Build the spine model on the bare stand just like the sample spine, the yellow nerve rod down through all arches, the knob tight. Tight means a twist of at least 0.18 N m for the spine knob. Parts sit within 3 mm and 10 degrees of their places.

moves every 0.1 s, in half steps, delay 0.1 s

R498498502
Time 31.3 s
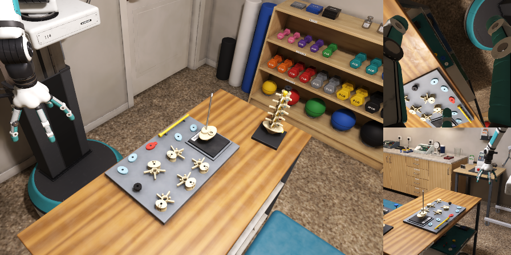C543 R388662419500600500555500584158t500410647i585472647m553573647r447573647l415472647e371519480

B503503500
B510509500
B520518500
B529527500
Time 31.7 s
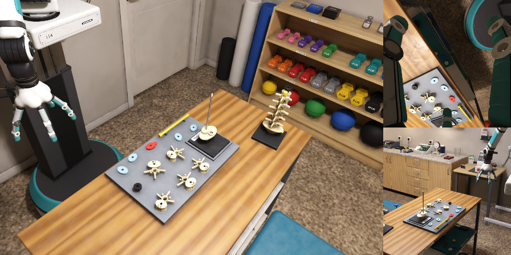C543 R391662420500600500555500584158t500410647i585472647m553573647r447573647l415472647e373519480

B537534500
B543539500
B546542500
B547543500
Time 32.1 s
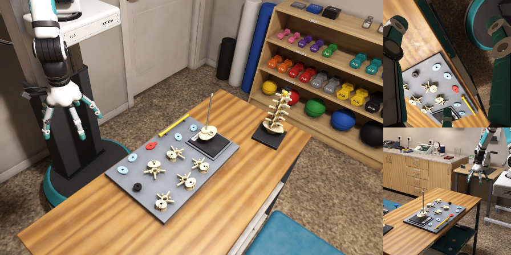C543 R413662424500600500555500584158t500410647i585472647m553573647r447573647l415472647e393519484

B546542500
B542539500
B536534500
B529526500
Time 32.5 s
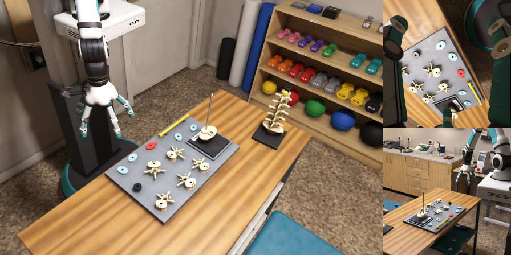C543 R439662428500600500555500584158t500410647i585472647m553573647r447573647l415472647e419519488

B520518500
B510509500
hold
hold
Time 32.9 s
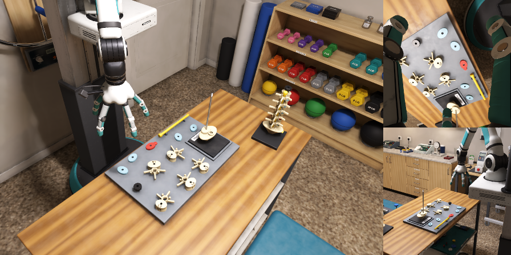C543 R449662430500600500555500584158t500410647i585472647m553573647r447573647l415472647e431519490

hold
hold
hold
hold
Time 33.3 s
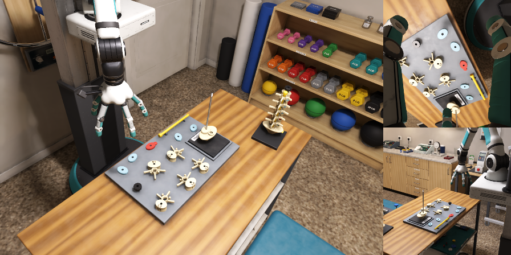C543 R448662429500600500555500584158t500410647i585472647m553573647r447573647l415472647e431519490

hold
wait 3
Re498504504
hold
R498496502e497508512
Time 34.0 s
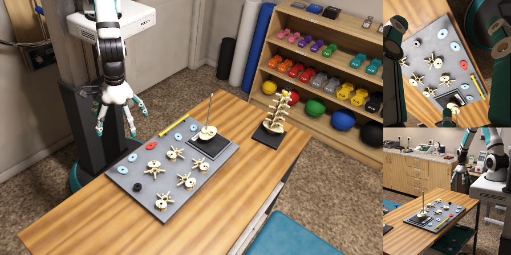C543 R448662429500600500555500584158t500410647i585472647m553573647r447573647l415472647e431519490

Re496512517
Re496516519
Re496516517
Re494518519
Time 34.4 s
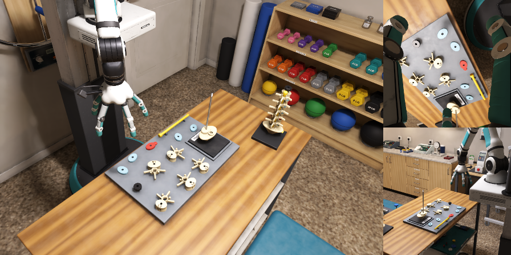C543 R448661429500600500555500584158t500410647i585472647m553573647r447573647l415472647e430522493

Re494520521
Re493522523
Re493526525
Re493528527
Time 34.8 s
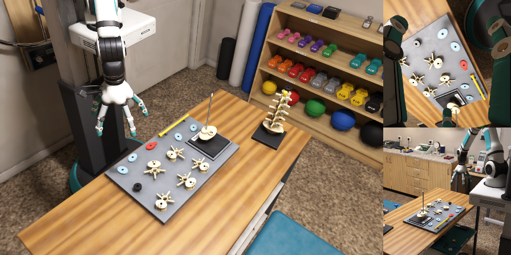C543 R448661430500600500555500584158t500410647i585472647m553573647r447573647l415472647e429526498

Re493530527
Re493530527
Re493532525
Re493532525
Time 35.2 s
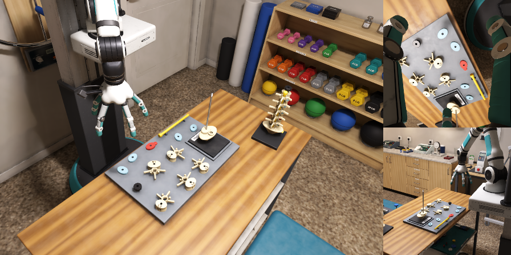C543 R448661429500600500555500584158t500410647i585472647m553573647r447573647l415472647e427532503

Re493532523
Re494532523
Re494534523
Re494536521
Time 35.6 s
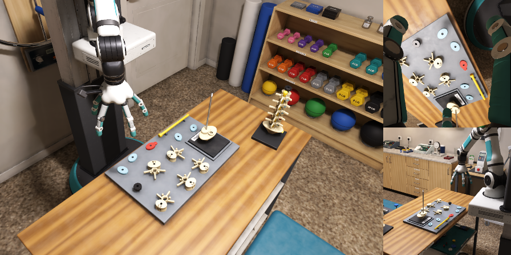C543 R448661430500600500555500584158t500410647i585472647m553573647r447573647l415472647e425539509

Re494536521
Re494536521
Re494536519
Re494536519
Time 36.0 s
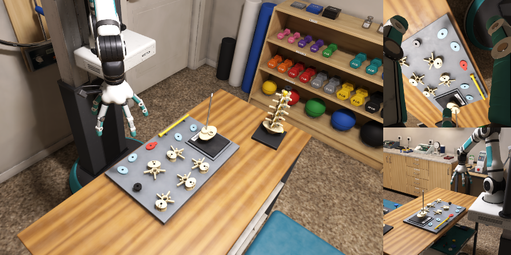C543 R448661430500600500555500584158t500410647i585472647m553573647r447573647l415472647e424546513

Re496538517
Re496538517
Re496536515
R500500500e497530510
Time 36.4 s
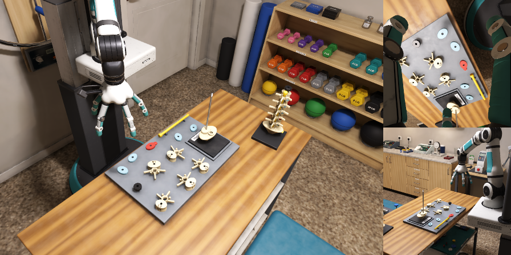C543 R448661430500600500555500584158t500410647i585472647m553573647r447573647l415472647e423554517

Re497522508
Re499518506
hold
Re498512504
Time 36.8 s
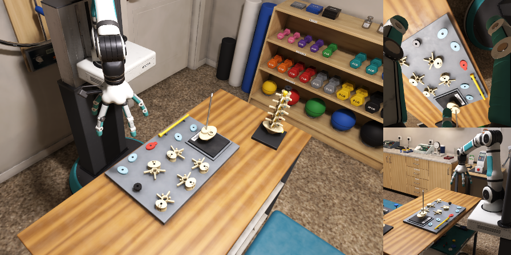C543 R448661430500600500555500584158t500410647i585472647m553573647r447573647l415472647e422559520

hold
hold
hold
hold
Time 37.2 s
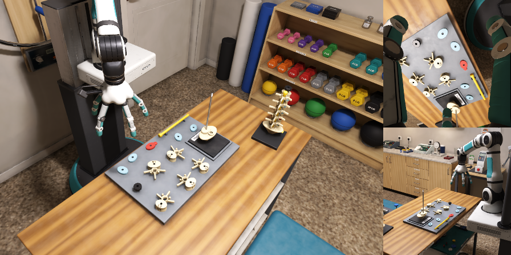C543 R448661429500600500555500584158t500410647i585472647m553573647r447573647l415472647e422561520

R496512498500510500500t500501500i499500500m499499500r501499500l501500500
R495526494500524500500t500504500i496501500m497496500r503496500l504501500
R493546489500540500500t500508500i493503500m496494500r504494500l507502500
R489562487500554500500t500510500i491503500m495492500r505492500l509503500
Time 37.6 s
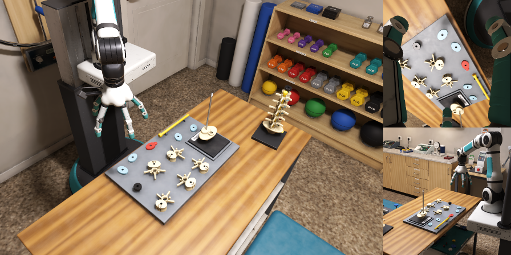C543 R448664429500600500561500579158t500412647i584473647m552571647r448571647l416472647e422561519

R485570488500562500500t500510500i490503500m494492500r506492500l510504500
R485572490498566500500t500508500i490503500m494491500r506491500l510504500
R483572494498566500500t500506500i490503500m494492500r506492500l510503500
R481572496498566500500t500505500i490503500m494491500r506491500l510503500
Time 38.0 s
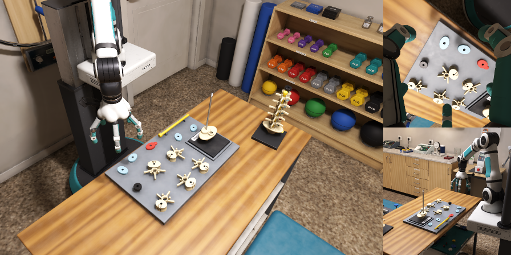C543 R445678426500600500589500546136t500424647i572476647m545561647r455561647l428477647e424563511

R482572500500566500500t500506500i490504500m493491500r507491500l510503500
R484572504500564502500t500507500i490504500m493491500r507491500l510503500
R487572506500564502500t500508500i490504500m493491500r507491500l510503500
R487570510498562500500t500508500i489503500m493491500r507491500l511504500
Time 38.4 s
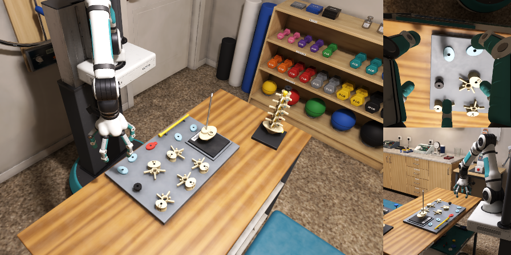C543 R442694426499600501600501499113t500431647i560481647m537551647r463551647l440480647e425567502

R491556509498552500500t500508500i489503500m493491500r507491500l511504500
R495540509498540500500t500508500i490503500m497496500r503496500l510503500
R497522506500522500500t500508500i495502500m497496500r503496500l505501500
Rt500509500i497501500m498497500r502497500l503501500
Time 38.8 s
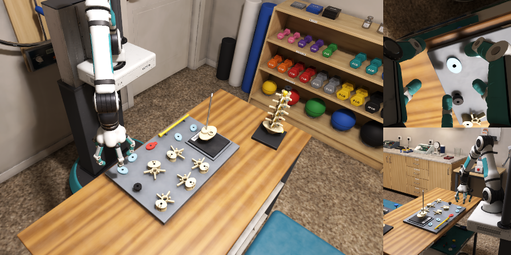C543 R440707427499600500592501461091t500441647i548484647m530541647r470541647l452484647e426570495

Rt500500499i498501499m499498499r501498499
Rt500509498i486505496m491487496r509487496l515505496
Rt500502500i499500500m500499500r500499500l501500500
Rt500505500
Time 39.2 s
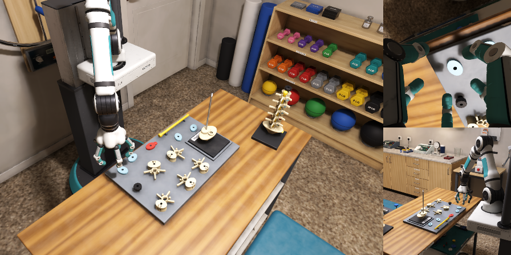C543 R440708428499600501591501458080t500448646i543486646m527537646r473537646l457486647e426570495

hold
hold
hold
R498522502500504500500
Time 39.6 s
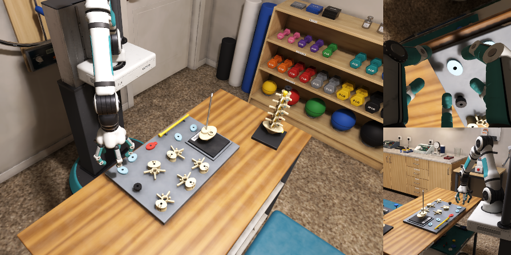C543 R440708428499600501591501458078t500452646i544486647m528538647r472538647l456485647e426570495

R496548504500506500500
R497562506500506500500
R498560504
R498546504498502500500
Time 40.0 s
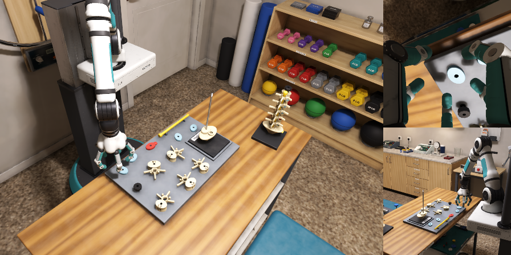C543 R439716428499600501589501455079t500452646i544486647m528538647r472538647l456485647e427574490

R498528502t500501501i498501500m498498500r502498500l502501500
R498512502t500505501i495502500m496496500r504496500l505502500
Rt500508500m495493500r505493500l505502500
Rt500506500i495502500m497496500r503496500l505502500
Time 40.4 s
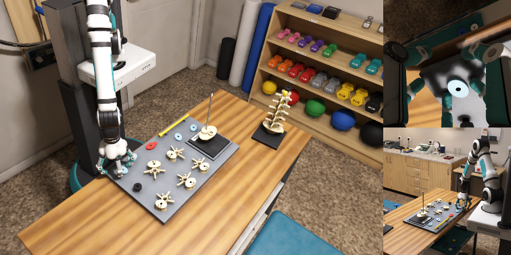C543 R439723428499600500589501454075t500454647i543486647m526536647r474536647l457486647e428577485

Rt500506500i495502500m497495500r503495500l505502500
Rt500502500i498501500m499499500r501499500l502501500
Rt500503498i496501498m496496498r504496498l505502498
Rt500505498i492502497m494492497r506492497l508503497
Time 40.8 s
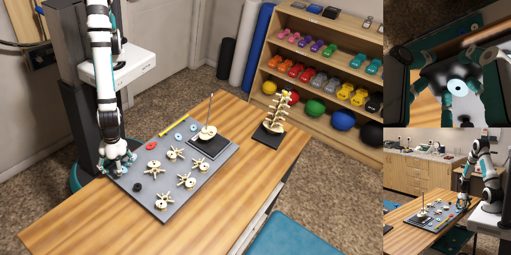C543 R439723428499600500589501454062t500462647i537488647m524531647r476531647l463488647e428577485

Rt500507497i489503496m492490496r508490496l511503496
R500488502
R502472502t500505499i494502498m492494497r508494497l506502498
R511446507500496500500t500496503i507498504m500506502r500505502l493498504
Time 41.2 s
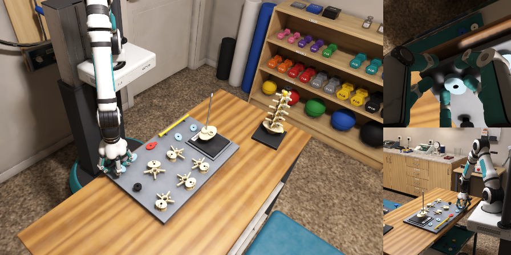C543 R439723428499600500589501454049t500468644i528491643m522524645r478524645l472491643e428576485

R522426514502488500500t500495503r500507503l492498504
R545420525500476500500m500508502r500508502
R564428535500468500500i503499501m498506501r502506501
R575432540502464500500m497504501r503504500
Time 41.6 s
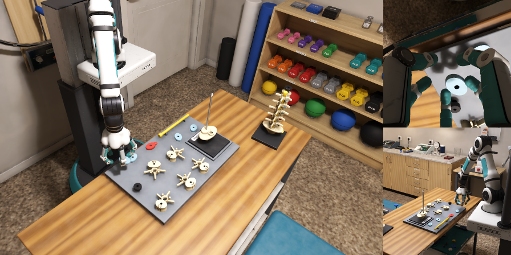C543 R445709431499600500593501462058t500464647i533489647m523529647r476529647l467489647e428570496

R577432540502462500500m497502500
R579432539502462500500m497500500r503500500
R579434539500462498500m496499499r504499499
R579434538500462498500m496498499r504498499
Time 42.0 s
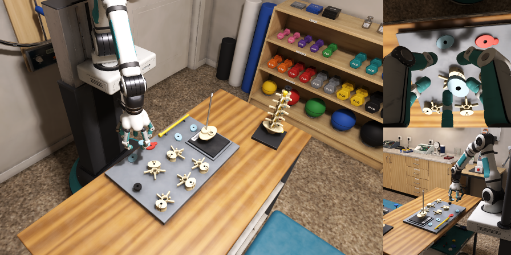C543 R461695439498600500599502489062t500464647i534489647m523533648r477533648l466489647e430565509

R579434538502462500500m496497499
R581434537502462500500r504497499
R583434537502462498500m495497499r505497499
R581432537502462498500m495497498r505497498
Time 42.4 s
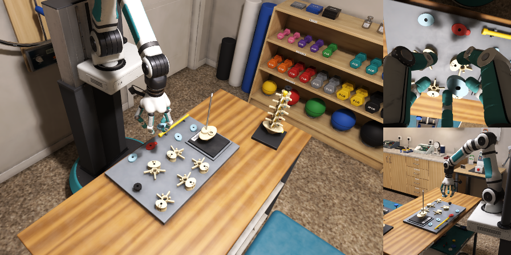C543 R479681447498600499598502517060t500464647i534489647m523532648r477532647l466489647e431562517

R581432537502462500500m495497498r505497498
R583432539500462500500m495497498
R583434539500462498500r505498499
R583434539502462498500m494498499r506498499
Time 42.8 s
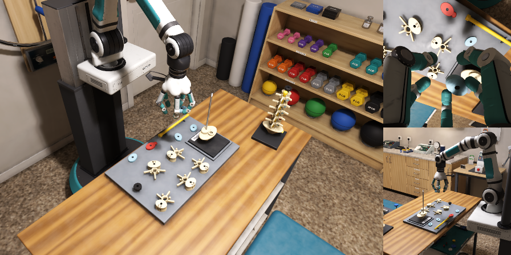C543 R497666455498600499590502544058t500464647i534489647m523529647r477529647l466489647e433562522

R583434539502462500500
R583436539502464500500
R578438536502466498500
R562452529502472498500
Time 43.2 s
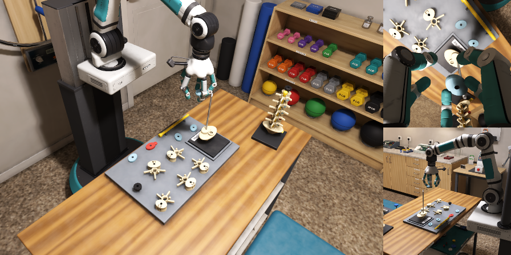C543 R515653463498600499574502567057t500464647i534489647m522529647r478529647l466489647e437562522

R540466520500480498500m493499498r507499498
R517482510
hold
hold
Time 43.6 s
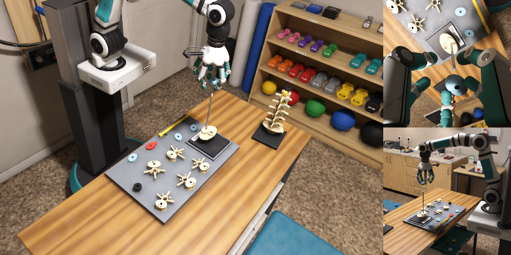C543 R525645468499600499563501578057t500464647i534489647m522529647r478529646l466489647e441563522

hold
Rm492499499r508499499
hold
R496498498
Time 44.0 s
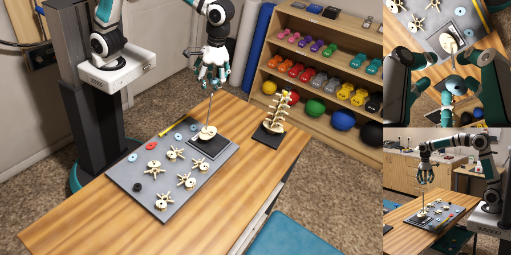C543 R525645468499600499563501578057t500464647i534489647m522529646r478529646l466489647e441563522

R496498496m492499498
hold
hold
Rm491500498r509499498
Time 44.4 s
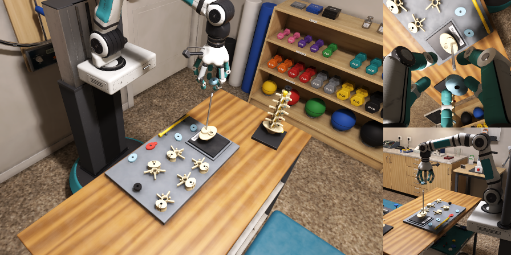C543 R525645468500600499563501578057t500464647i534489647m522529647r478529647l466489647e441563522

R496502500
R496518500502504500500
R496536500504510500500
R496546500504510500500
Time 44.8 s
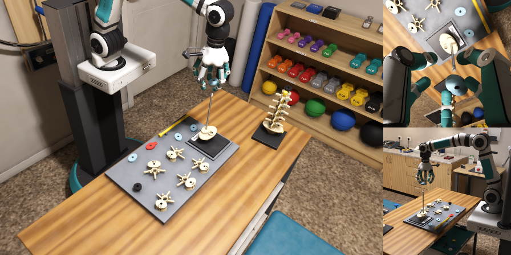C543 R525647468499600500564501577057t500464647i534489647m522529647r478529647l466489647e441564522

R496542500504506500500
R496532500502504500500r510500498
R498520500
R498512500
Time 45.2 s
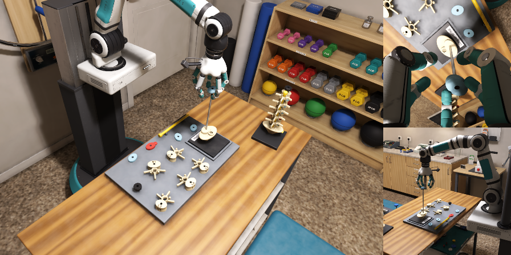C543 R525656468499600502568499573057t500464647i534489647m522530647r478529647l466489647e443565520

R498508500m490499498
hold
hold
Rr510499497
